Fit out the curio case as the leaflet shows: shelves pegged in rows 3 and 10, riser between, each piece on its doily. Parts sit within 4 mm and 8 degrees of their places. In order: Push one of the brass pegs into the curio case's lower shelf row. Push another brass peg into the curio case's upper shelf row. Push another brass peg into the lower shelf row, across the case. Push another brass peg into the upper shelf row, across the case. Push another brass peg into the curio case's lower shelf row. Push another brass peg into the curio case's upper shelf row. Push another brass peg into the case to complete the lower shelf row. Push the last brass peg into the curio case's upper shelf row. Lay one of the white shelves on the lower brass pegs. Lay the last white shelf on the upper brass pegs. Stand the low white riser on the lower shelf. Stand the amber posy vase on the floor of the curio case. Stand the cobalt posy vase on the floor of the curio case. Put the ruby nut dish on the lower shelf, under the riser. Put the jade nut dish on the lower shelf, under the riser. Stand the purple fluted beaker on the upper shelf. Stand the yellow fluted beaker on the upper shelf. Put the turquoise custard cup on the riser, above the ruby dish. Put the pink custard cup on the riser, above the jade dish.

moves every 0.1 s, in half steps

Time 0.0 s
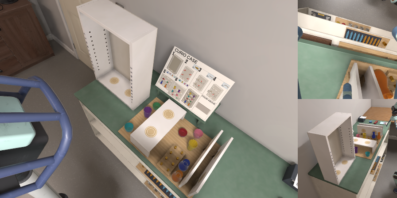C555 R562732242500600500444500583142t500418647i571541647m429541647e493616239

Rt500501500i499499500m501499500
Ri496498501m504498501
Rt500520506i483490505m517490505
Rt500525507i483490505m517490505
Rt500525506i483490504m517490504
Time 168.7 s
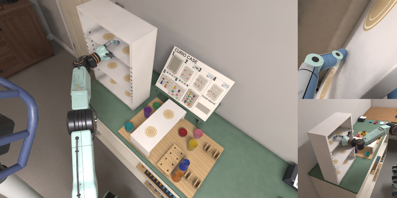C555 R462669460566495575503600505023t500492646i522514646m479515646e441664329

hold
hold
R498498496
R495498494
R495500494
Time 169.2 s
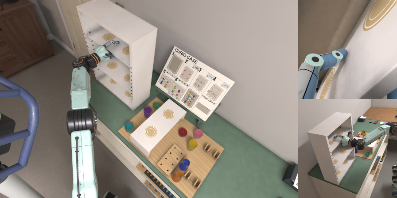C555 R461669460566495575503600505024t500492646i522514646m479515646e441663329

R495504496
R498508496
R499510498
R502506499
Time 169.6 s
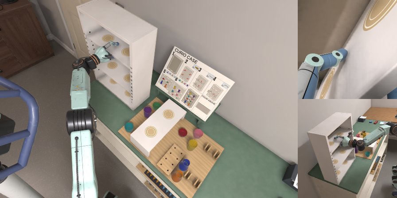C555 R461671459566495575503600505024t500492646i522514646m479515646e441663329

hold
hold
hold
hold
R499500498t500510495i500499500m500499500
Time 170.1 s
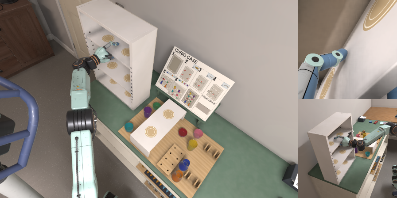C555 R461671459566495575503600505024t500492646i522514646m479515646e441663329

Rt500501500i499500500m501500500
R500502500t500498500i502501500m498500500
Rt500495500i504500500m496500500
Rt500483500i510504500m490503500
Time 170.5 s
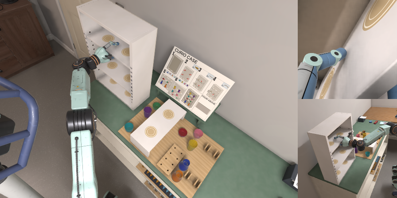C555 R461672459566495575503600505029t500489647i523516646m477516647e441663329

R500500500t500470498i520509500m478510499
Rt500475500i515507500m484507500
Ri506503500m493502500
Ri497498500m503497500
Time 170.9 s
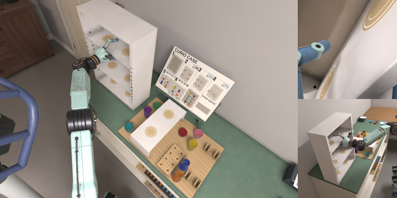C555 R461672459566495575503600505071t500462646i539523647m460524647e441663329

Ri495497500m505497500
hold
hold
hold
hold
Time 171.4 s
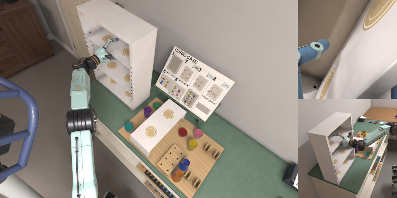C555 R461672459566495575503600505065t500460647i535520647m465520647e441663329

R499502498
R496504497
R488502490
R478502475
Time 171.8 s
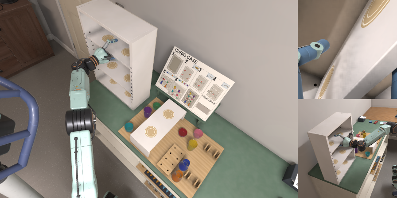C555 R459672457566494575503600505065t500460647i535520647m465520647e440662328

R463502458
R449500443
R449502434500502500500
R459508429499506503500
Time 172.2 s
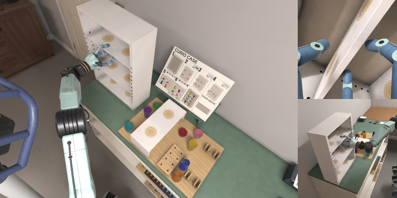C555 R449673444567494574503600505065t500460647i535520647m465520647e438651321

R486518424496512506500
R516528420496520511500
R542536420497526513500
R561542417496530513500
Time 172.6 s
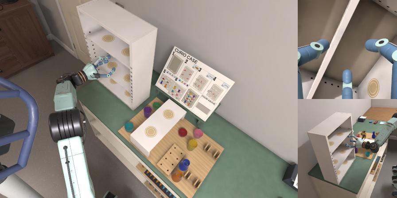C555 R454679427577501564496600503065t500460647i535520647m465520647e438642315

R572546416495534512500
R574548415495536512500
R574548415495538512500
R575548415496538511500
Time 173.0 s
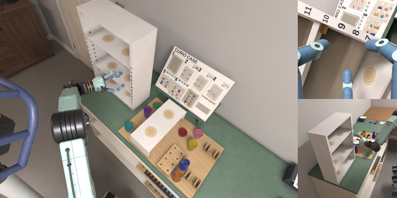C555 R471690408590509543489599502065t500460647i535520647m465520647e442638312

R574548415496538511500
R575548415496538509500
R575550415496538506500
R575550415497540504500
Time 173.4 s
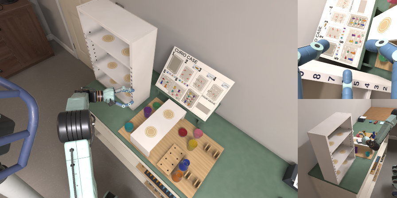C555 R487700389597514518485599504065t500460647i535520647m465520647e447637312

R575548417497540504500
R575548417497538504500
R575548417496538502500
R575550415496540500500
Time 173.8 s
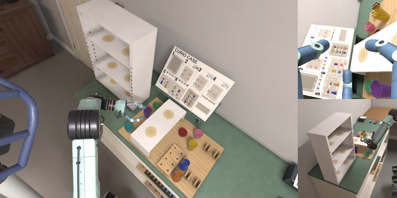C555 R504710369598516490485599506065t500460647i535520647m465520647e453639314

R576550416496540500500
R575548417495538498500
R575550415494538496500
R573548418494536496500
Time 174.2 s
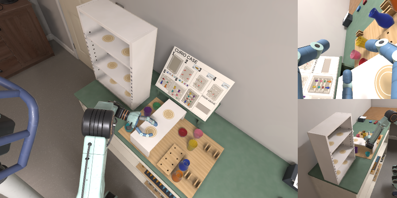C555 R520721350592512463489599506065t500460647i535520647m465520647e463644319

R565542429495532496500
R555534441495526496500
R537524459496518497500
R515512481
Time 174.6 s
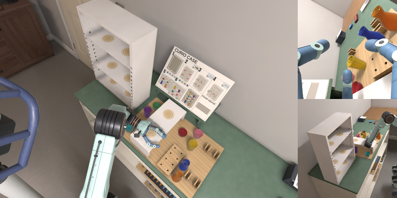C555 R530727339585509448493600505065t500460647i535520647m465520647e472650321

R503502496500502500500
hold
hold
B500502500
B502506502
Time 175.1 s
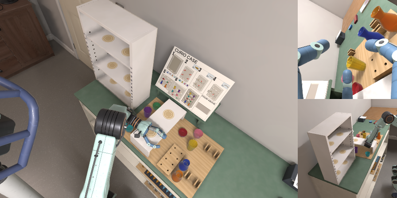C555 R530727339584509447492600505065t500460647i535520647m465520647e473651322

B504512504
B505518506
B507524507
B508528508
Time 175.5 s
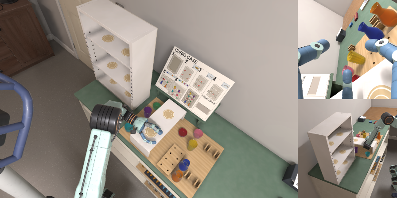C555 R524727345585509449492600505065t500460647i535520647m465520647e466650328

B509531509
B509533510
B510534511
B510535511
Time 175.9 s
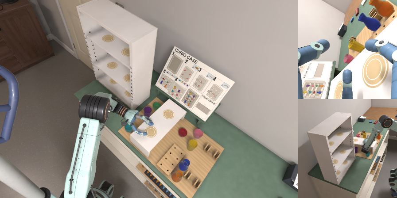C555 R510727358587509451492600505065t500460647i535520647m465520647e454650339

B509534510
B508531509
B508527509
B507522507
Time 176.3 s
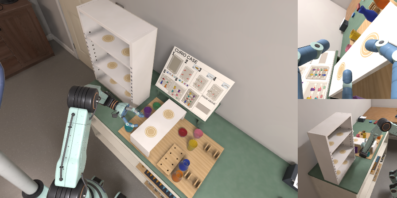C555 R498727369588509454492600504065t500460647i535520647m465520647e441651349

B505517505
B503512503
hold
hold
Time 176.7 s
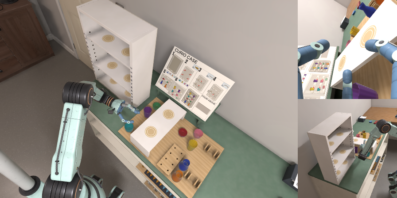C555 R492727375589509455492600504065t500460647i535520647m465520647e436651353

hold
hold
hold
R498520501
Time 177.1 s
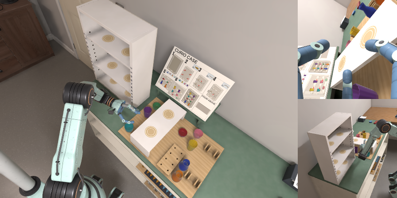C555 R492727375589509455492600504065t500460647i535520647m465520647e437650353

R500538500
R501544502
R499542503
R500526500
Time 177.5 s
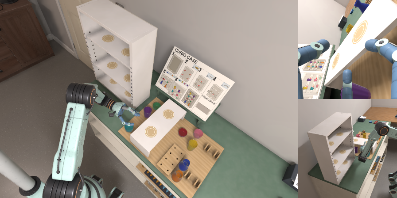C555 R492736375589509455492600504065t500460647i535520647m465520647e437657357

R500508500
R500500500500500500500
hold
R500504500
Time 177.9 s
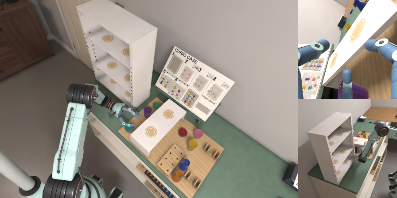C555 R492737375589509455492600504065t500460647i535520647m465520647e437658357

R505518497498500496500
R516532496495500494500
R527540495494500492500
R539538493495498491500
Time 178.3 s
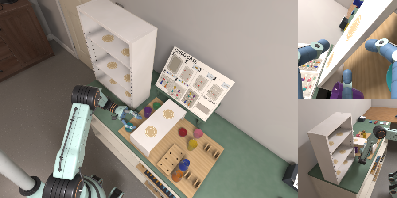C555 R497744374589503454497600501065t500460647i535520647m465520647e439665360

R555526490495498491500
R569512490496500493500
R580506489497500495500
R582502490497498495500
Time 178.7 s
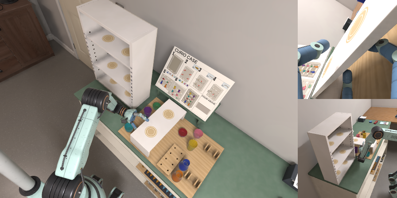C555 R512746372589497454503600498065t500460647i535520647m465520647e448671361

R573500490497498495500
R565496491
R546494494499498498500
R531494495499500498500
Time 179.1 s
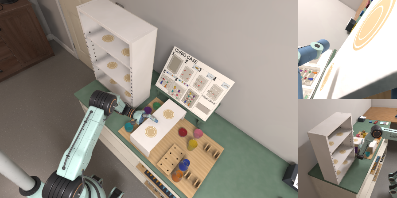C555 R525746370589494455505600497065t500460647i535520647m465520647e457673359

R515498499499500498500
R504500500
hold
hold
Rt500513502
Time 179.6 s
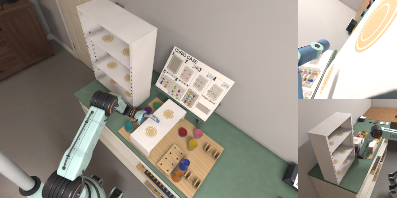C555 R526745370589493455506600497065t500460647i535520647m465520647e458673359

Rt500514501
Rt500524493
Rt500528487
Rt500525487
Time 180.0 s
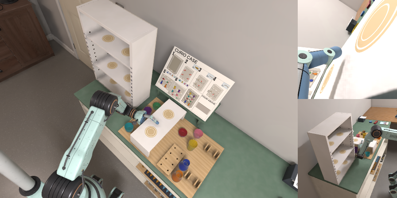C555 R526745370589494455506600497050t500481644i535520647m465520647e458673359

Rt500519489
Rt500518489
Rt500518488
Rt500517488
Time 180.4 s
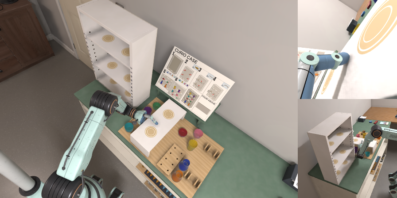C555 R526744370589493455506600497041t500496638i534521647m465521647e458673358

Ri500499500m500499500
Rm500498500
Ri500498500
R500506500
R497494499m501498500
R497480499
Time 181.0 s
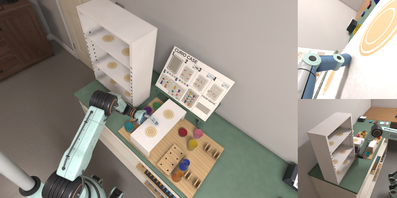C555 R526743370589494455505600497041t500500636i534524647m465524647e458671358

R496460497
R496438497t500510491i500493500m501493500
R495422496t500508493i499492500m501489500
R494414492i499494500
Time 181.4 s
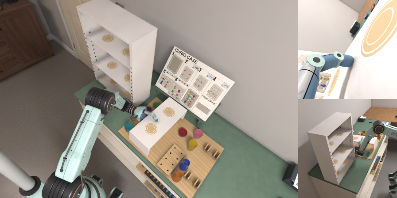C555 R525730369589494455505600496045t500503635i535525647m465529647e456661354

R486412487
R477416478501498497500
R459430463499494498500i498493500
R438444449498492496500
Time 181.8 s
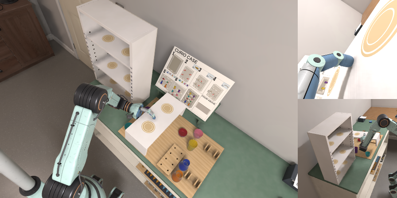C555 R520715364590494458505600496045t500503634i535525647m465529647e451645346

R418464441498486496500
R404480439497482495500
R394492446499478494500
R389498458499474494500
